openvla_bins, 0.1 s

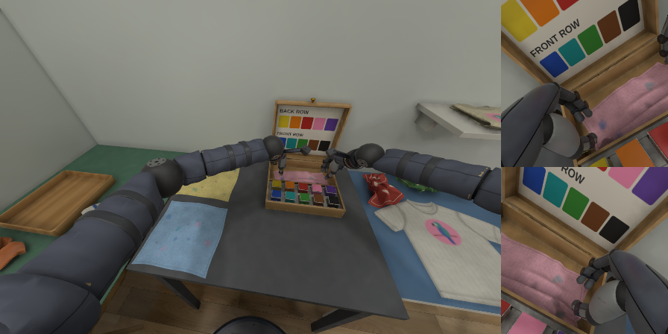R 319 26 711, -15 70 70, 10 -70 71, 24, tips 15 27 124, 24 67 125, 6 67 125, -10 40 66, -22 39 59. L 133 10 717, 16 73 67, -20 69 -70, 24, tips 15 -27 124, 23 -66 125, 6 -67 125, -10 -40 66, -21 -39 59. Base. Head 5 42. Camera 1371, 0 -74 -67

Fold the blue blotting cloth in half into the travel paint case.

126 121 123 126 128 128 78 128 127 128 128 129 128 128 129 128 128 128 128 128 128 128 127 121 124 127 127 129 78 128 130 128 128 127 128 128 127 128 128 128 128 128 128 128 128 128 128 128 128
